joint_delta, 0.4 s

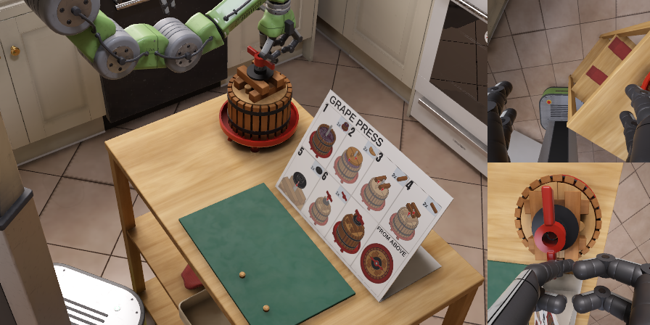R joints 30 28 29 55 121 147 118, 549 -470 256, 1 0 -100, 88 -47 0, 0, tips 0 1 147, 18 12 108, -18 11 108, -18 -11 108. L joints -25 59 -11 63 124 143 -121, 620 -56 282, 0 0 -100, 0 -100 0, 126, tips 18 74 147, 18 -74 147, -18 -74 147, -18 74 147. Torso joints 830. Base. Camera -827 -943 1328, 66 27 -71, 38 -92 1

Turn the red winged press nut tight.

R449315696508452554505500t500499500i500500500m500500500r500500500 L501507493491511486510500 T501 B500500500
